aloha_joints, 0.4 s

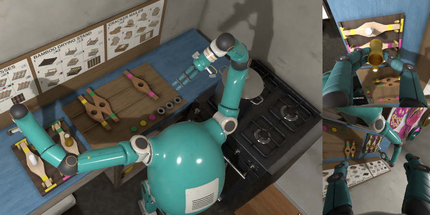R joints 169 53 -50 80 -37 92 154, 181 37 636, 0 67 -75, -64 57 51, 126, tips 0 -75 146, 12 74 147, -12 74 147. L joints 115 122 -83 72 -78 105 -14, 320 680 243, 0 -1 -100, 99 15 0, 26, tips 0 22 145, 12 -19 146, -12 -22 146. Torso joints 400. Base. Camera -459 524 1600, 46 -31 -83, -37 -92 13
[2.011, 2.128, -1.442, 1.264, -1.364, 1.837, -0.245, 0.21, 0.000, 0.022, 0.145, 0.012, -0.019, 0.146, -0.012, -0.022, 0.146, 2.942, 0.924, -0.879, 1.392, -0.638, 1.614, 2.690, 1.00, 0.000, -0.075, 0.146, 0.012, 0.074, 0.147, -0.012, 0.074, 0.147, 0.400, 0.000, 0.000, 0.000]

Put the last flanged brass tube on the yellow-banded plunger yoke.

[2.053, 2.131, -1.526, 1.136, -1.402, 1.817, -0.390, 0.09, 0.000, 0.005, 0.139, 0.012, -0.008, 0.142, -0.012, -0.008, 0.142, 2.941, 0.925, -0.879, 1.394, -0.638, 1.614, 2.690, 1.00, 0.000, -0.075, 0.146, 0.012, 0.074, 0.147, -0.012, 0.074, 0.147, 0.400, 0.000, 0.000, 0.000]
